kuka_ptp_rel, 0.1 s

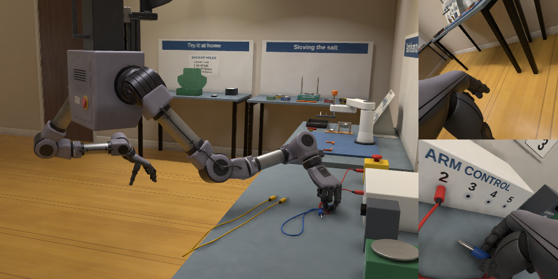R joints 31 21 69 -18 -90 77, 557 -549 795, 6 0 -100, 6 -100 0, 8, tips 14 35 124, 21 59 126, 5 56 125, -11 40 62, -27 38 56. L joints -36 22 128 8 -54 16, 299 334 688, 0 0 -100, -100 1 0, 96, tips 15 12 123, 26 -105 124, 5 -106 125, -16 -106 122, -40 -102 103. Torso joints 356. Base. Camera -569 -1492 1301, 55 81 -20, 83 -56 2

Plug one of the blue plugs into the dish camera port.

R: PTP_REL {A1 -0.18, A2 0.32, A3 0.64, A4 0.21, A5 -0.63, A6 0.29}
R: GRIP(0.0)
R: SET_little({little_x 0.0, little_y 0.0, little_z -1.6})
L: PTP_REL {A1 0.02, A2 -0.11, A3 0.01, A4 -0.02, A5 -0.03, A6 -0.09}
